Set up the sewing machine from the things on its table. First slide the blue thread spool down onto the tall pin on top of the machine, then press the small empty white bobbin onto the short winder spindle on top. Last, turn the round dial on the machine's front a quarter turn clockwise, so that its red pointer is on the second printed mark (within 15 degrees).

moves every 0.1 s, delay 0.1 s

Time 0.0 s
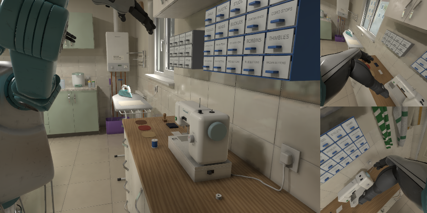C513 R482473425535551578578530445096t515488623i521606624m504606625e448487346 L395475511588547494498492400096t515512623i521394624m504394625e300482528

hold
R501504504499498499500t500506501i500494501m500494500
R501510510498494499500t500511501i500489501m500488500
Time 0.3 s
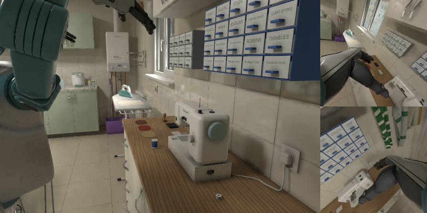C513 R482473425535551579578530445096t515488623i521605624m504606625e448487346 L395475511588547494498492400096t515512623i521394624m504394625e300482528

R503517517497490498500t500511501i500488501m500488500
R504524524496486497500t500512500i500489500m500488500
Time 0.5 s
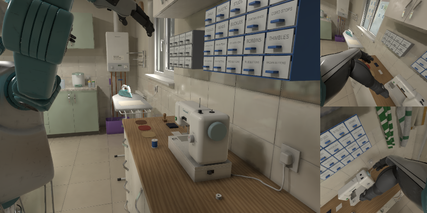C513 R482476428531552579582528449085t515496624i521596626m504597625e450488346 L395474511588547494498492400096t515512623i521394624m504394625e300482528

R504528528495483497500t500512500i500489500m500488500
R504529529494482496500t500505500i500498500m500498500
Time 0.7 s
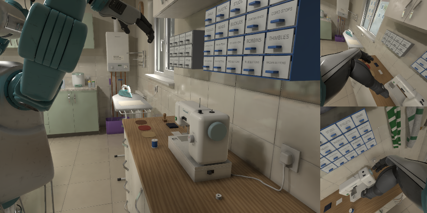C513 R483482434524554581587525458071t515503624i521589626m504590625e455492347 L395475511588547494498492400096t515512623i521394624m504394625e300482528

R504529530494482496500t501516499i500490499m500494499
R504529531494483496500t500501500i500500499m500499500
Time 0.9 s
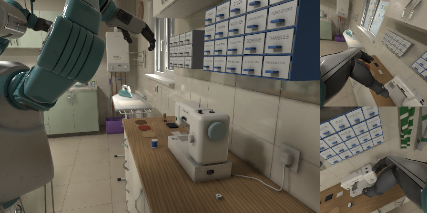C513 R484488440514557581593520469064t515508624i521587626m504587625e461496350 L395475511588547494498492400096t515512623i521394624m504394625e300482528

R504529531495483496500t500512499i500491499m500493499
R504530530495482496500t499496500i500501500m500499500
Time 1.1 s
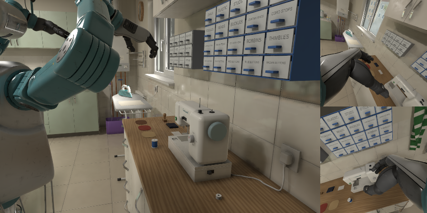C513 R484494447506561579597516480055t516513624i521583625m504585625e466501353 L395475511588547494498492400096t515512623i521394624m504394625e300482528

R505529530494482496500
R505529531494483496500
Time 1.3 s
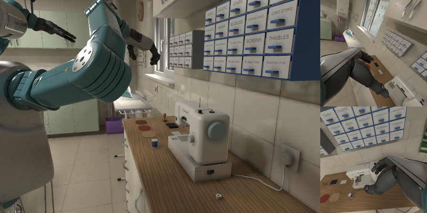C513 R485501453497564577599513494052t515515624i521581625m504583625e471506356 L395475511588547494498492400096t515512623i521394624m504394625e300482528

R504530531494483497500
R504530531495482497500
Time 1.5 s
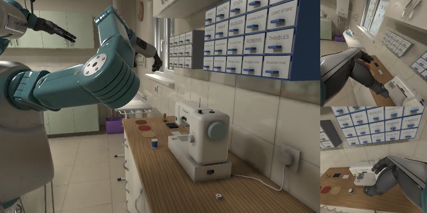C513 R485507460489567573599510506057t515511624i521583625m504583625e475510360 L395475511588547494498492400096t515512623i521394624m504394625e300482528

R504529531495482496500
R504529531495483496500
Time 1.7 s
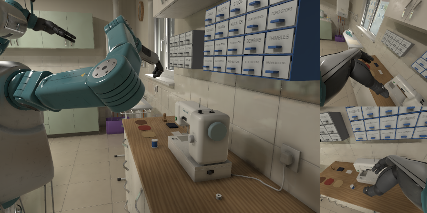C513 R486514466481571568598508519057t515511624i521583625m504583625e477512363 L395475511588547494498492400096t515512623i521394624m504394625e300482528

R504529532494483496500
R504529532494483496500
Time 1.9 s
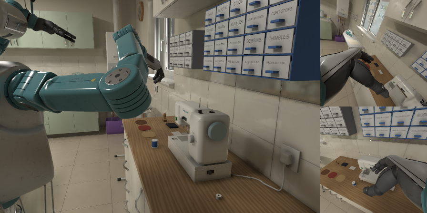C513 R487520473474574562595507531057t515511624i521583625m504583625e481517369 L395475511588547494498492400096t515512623i521394624m504394625e300482528

R503532534495484494500
R503535536497487491500
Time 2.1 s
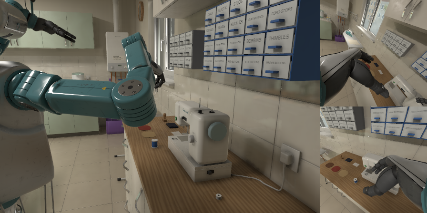C513 R487527479469578555590506543057t515511624i521583625m504583625e485524377 L396475511588547494498492400096t515512623i521394624m504394625e301482528

R502537539498489488500
R502538540499489487500
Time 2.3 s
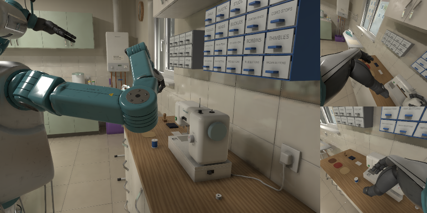C513 R488535487470581550586500552057t515511624i521583625m504584625e487531384 L395475511588547494498492400096t515512623i521394624m504394625e301482528

R502538540499490486500
R503538539499490486500
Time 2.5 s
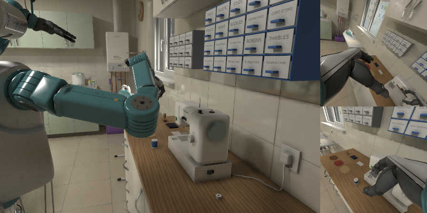C513 R488543496474584547581493559058t515511624i521583625m504584625e487537392 L395475511588547494498492400096t515512623i521394624m504394625e301481528

R502538539499490487500
R502538540499490487500
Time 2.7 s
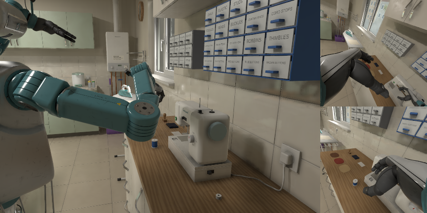C513 R489552504479587544575486565058t515511624i521583625m504584625e487542398 L395475511588547494498492400096t515512623i521394624m504394625e301481528

R502539540499490486500
R503539539499490486500
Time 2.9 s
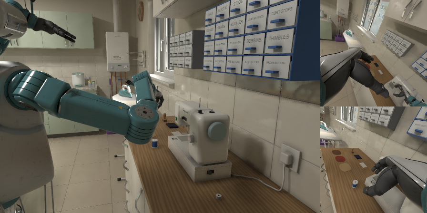C513 R490560513484590541568480571058t515511624i521583625m504584625e486547405 L395475511588547494498492400096t515512623i521394624m504394625e301481528

R503539538500490487500e491514527
R503540537500490487500
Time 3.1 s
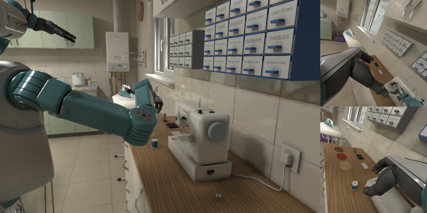C513 R490569521490592539559474576058t515511624i521583625m504584625e484551412 L395475511588547494498492400096t515512623i521394624m504394625e301481528

R504541535499490486500
R504543534499490486500
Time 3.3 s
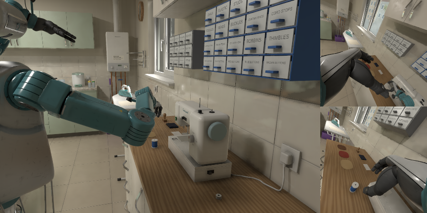C513 R491578529496593537550470581058t515511624i521583625m504584625e482553418 L395475511588547494498492400096t515512623i521394624m504394625e301482528

R504542530499490487500
R504541525500491488500
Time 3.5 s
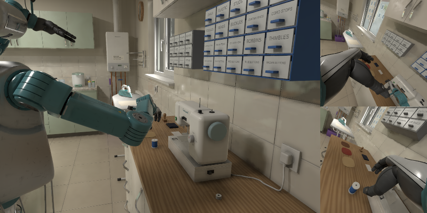C513 R492587536502593536540466585058t515511624i521583625m504584625e479556424 L395475511588547494498492400096t515512623i521394624m504394625e301482528

R504533518500493491500
R504523511500496494500
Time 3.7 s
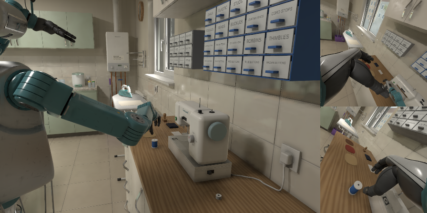C513 R493596541508593536531464588058t515511624i521583625m504584625e475558429 L395475511588547494498492400096t515512623i521394624m504394625e301482528

R503512506500498496500
R502506502
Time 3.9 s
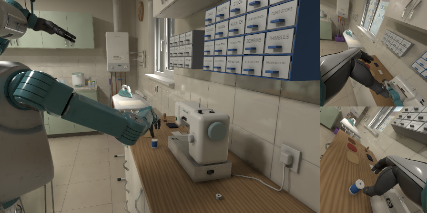C513 R493600543510593536528463589058t515511624i521583625m504584625e474559432 L395475511588547494498492400096t515512623i521394624m504394625e301482528

hold
hold
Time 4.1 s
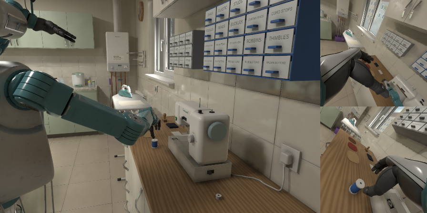C513 R494601543511593536527463589058t515511624i521583625m504584625e473559433 L395475511588547494498492400096t515512623i521394624m504394625e301482528

hold
R499506503t501501500i500499500
R498514506t501505500i500497500m500499500
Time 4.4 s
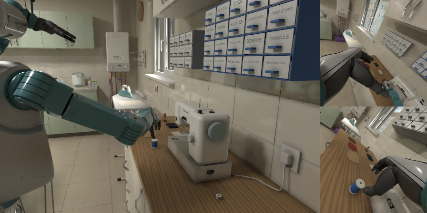C513 R494601543511593536527463589058t515511624i521583625m504584625e473559433 L395475511588547494498492400096t515512623i521394624m504394625e300482528

R497521507t500501500i500499500m500498500
R498525506
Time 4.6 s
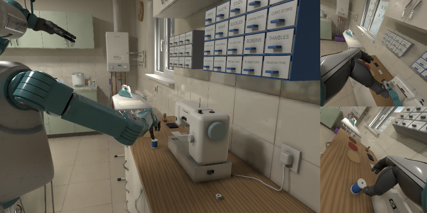C513 R493604545511593536527463589056t515512624i521582625m504583625e472560435 L395475511588547494498492400096t515512623i521394624m504394625e300482528

R499525504
R499522502
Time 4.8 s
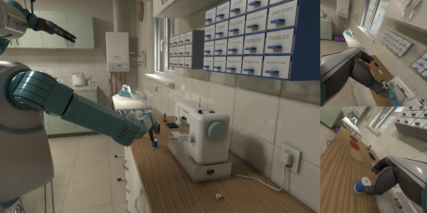C513 R493609546511593536527463589054t515513624i521581625m504582625e469562437 L395475511588547494498491400096t515512623i521394624m504394625e301482528

R500516500
R500510499
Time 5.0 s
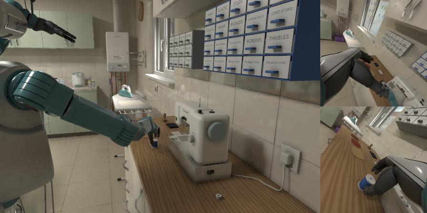C513 R493614547511593536527463589055t515512624i521581625m504582625e467563439 L395475511588547494498492400096t515512623i521394624m504394625e301482528

R500505500
hold
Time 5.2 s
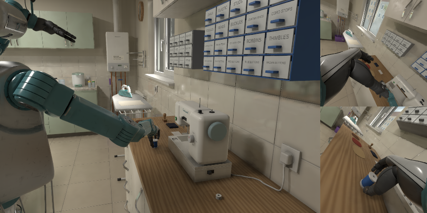C513 R493616546511593536527463589055t515512624i521581625m504582625e466563439 L395475511588547494498492400096t515512623i521394624m504394625e301482528

hold
R500500500
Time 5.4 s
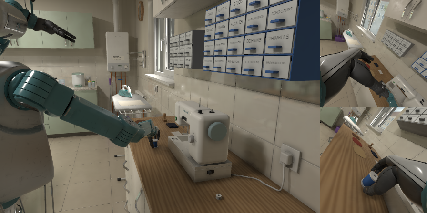C513 R493617547511593536527463589055t515512624i521581625m504582625e466563440 L395475511588547494498492400096t515512623i521394624m504394625e301482528

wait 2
Rt500505500i500495500m500496500
hold
Ri500495500m500495500
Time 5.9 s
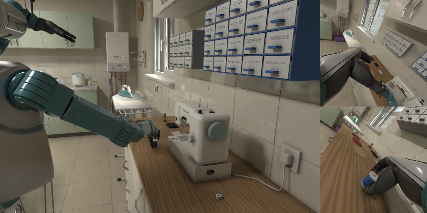C513 R493617546511593536527463589053t515513624i521580625m504581625e466563440 L395475511588547494498492400096t515512623i521394624m504394625e300482528

Rt500504500i500495500m500496500
Rt500504500m500496500
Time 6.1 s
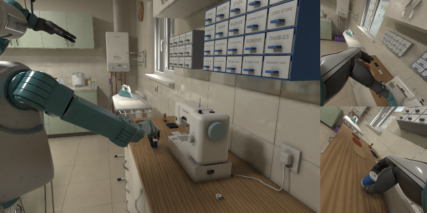C513 R493617546511593536527463589046t515516624i521577625m504578625e466563440 L395475511588547494498492400096t515512623i521394624m504394625e300482528

Rt500504500i500496500m500496500
Rt500504500i500496500m500496500
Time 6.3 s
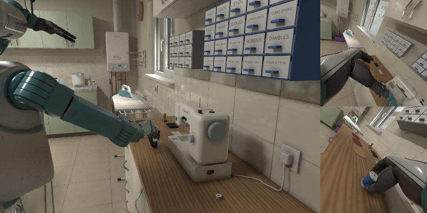C513 R493617546511593536527463589041t515518624i521574625m504575625e466563440 L395475511588547494498492400096t515512623i521394624m504394625e300482528

Rt500504500i500496500m500496500
Rt500499500i500501500m500496500
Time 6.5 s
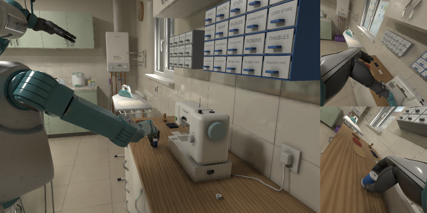C513 R493617546511593536527463589037t515520624i521572625m504572625e466563440 L395475511588547494498492400096t515512623i521394624m504394625e300482528

Rm500496500
Rt500501500i500499500m500501500
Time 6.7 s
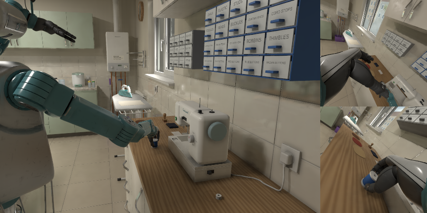C513 R493617546511593536527463589036t515520624i521572625m504570625e466563440 L395475511588547494498492400096t515512623i521394624m504394625e300482528

Rt500507499i500496500m500501500
Rt500508499
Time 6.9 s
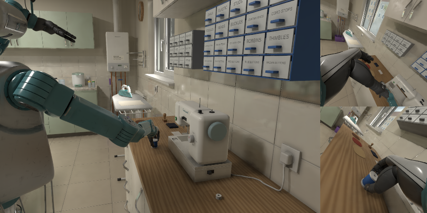C513 R493617546511593536527463589036t515520624i521571625m504570625e466563440 L395475511588547494498492400096t515512623i521394624m504394625e300482528

Rt500505500m500499500
R500496500t501505499i500496499m500498499
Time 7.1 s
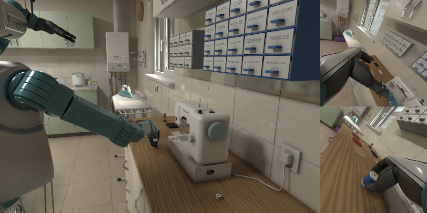C513 R493617546511593536527463589034t515522624i521571626m504571625e466563440 L395475511588547494498492400096t515512623i521394624m504394625e300482528

R500488500500502500500t501506499
R500477499500504500500t501507499i500495499
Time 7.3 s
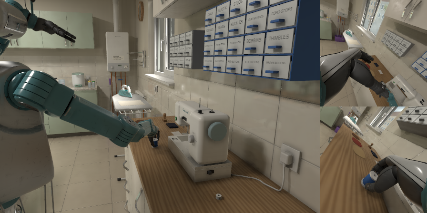C513 R493615546511593536528463589033t515522624i521571625m504570625e466563439 L395475511588547494498492400096t515512623i521394624m504394625e300482528

R501466498500505500500t501508499m500497500e510494491
R502457495500506500500i500495499
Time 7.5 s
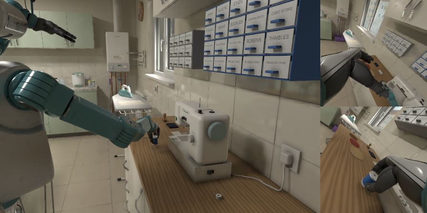C513 R493610546512593535531463588033t515522624i521570625m504570625e467564438 L395475511588547494498492400096t515512623i521394624m504394625e300482528

R503451492499507501500t500509498i499494499
R503448490499507501500
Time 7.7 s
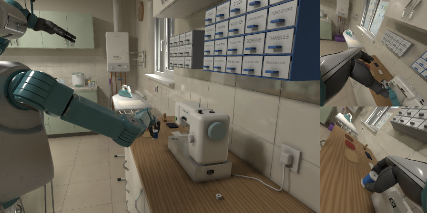C513 R493600545514593535535463586033t515522625i521570625m504570625e470562436 L395475511588547494498492400096t515512623i521394624m504394625e300482528

R504447489499508501500t500510498i499493499m500497499
R504447489499508501500
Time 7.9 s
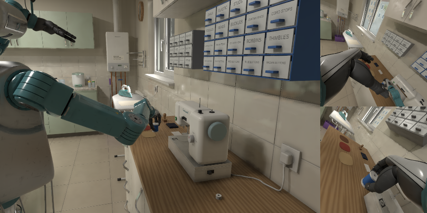C513 R494589543515593533540464584032t515522624i521570625m504569625e473559434 L395475511588547494498492400096t515512623i521394624m504394625e300482528

R504448489499508500500
R504447489499507500500e510478502
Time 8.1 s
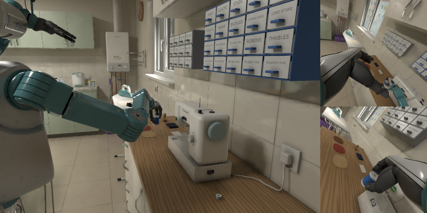C513 R495577540516593532545464582032t515522624i521570625m504569625e475556433 L395475511588547494498492400096t515512623i521394624m504394625e300482528

R504447489499507501500e509476504
R505448489499508501500e507476506
